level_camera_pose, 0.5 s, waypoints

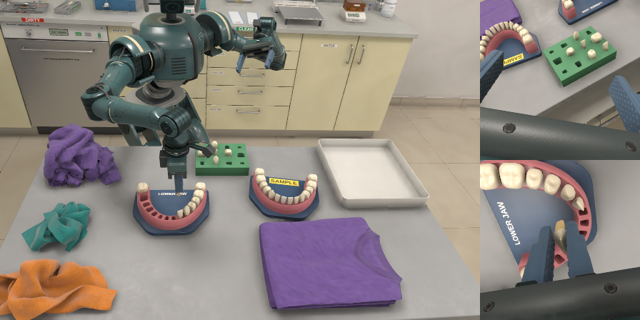R -112 721 776, 2 100 1, 11 0 -99, 14. L 92 594 1288, -24 44 -86, -81 39 43, 110. Base. Camera 870, 5 62 78, 100 -8 0
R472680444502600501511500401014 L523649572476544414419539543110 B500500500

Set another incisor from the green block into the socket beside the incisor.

R468685436502600500527499404000
